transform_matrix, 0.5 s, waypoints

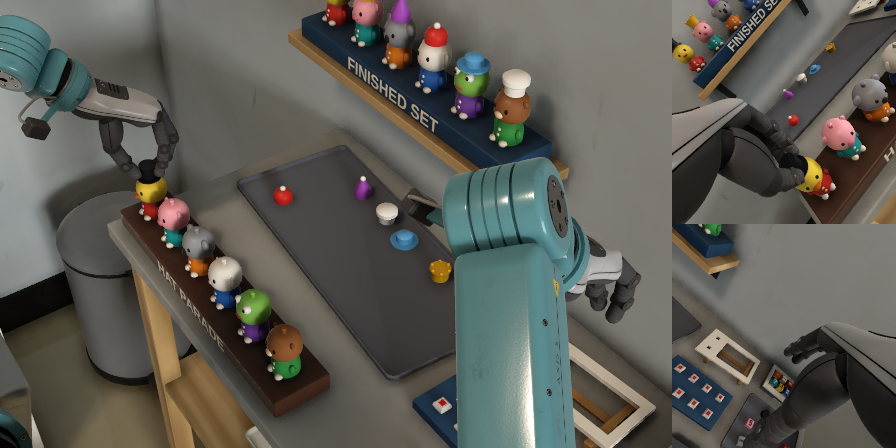R 570 -274 250, 0 0 -100, 100 0 0, 96, tips 15 -12 123, 21 106 124, 4 106 125. L 451 313 109, 10 -4 -99, -96 26 -10, 14, tips 15 -31 125, 24 -59 126, 6 -61 125. Base. Camera 120 -591 832, 43 61 -66, 82 -57 0
right matrix: 0.000 1.000 0.000 0.570 1.000 0.000 0.000 -0.274 0.000 0.000 -1.000 0.250; gripper: 0.096; thumb: 0.015 -0.012 0.123; index: 0.021 0.106 0.124; middle: 0.004 0.106 0.125
left matrix: -0.259 -0.961 0.097 0.451 -0.966 0.256 -0.042 0.313 0.016 -0.105 -0.994 0.109; gripper: 0.014; thumb: 0.015 -0.031 0.125; index: 0.024 -0.059 0.126; middle: 0.006 -0.061 0.125
base: 0.000 0.000 0.000

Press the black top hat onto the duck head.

right matrix: 0.000 1.000 0.000 0.569 1.000 0.000 0.000 -0.274 0.000 0.000 -1.000 0.250
left matrix: -0.259 -0.961 0.096 0.451 -0.966 0.256 -0.045 0.313 0.018 -0.104 -0.994 0.105; gripper: 0.000; thumb: 0.015 -0.031 0.126; index: 0.024 -0.058 0.126; middle: 0.006 -0.059 0.125
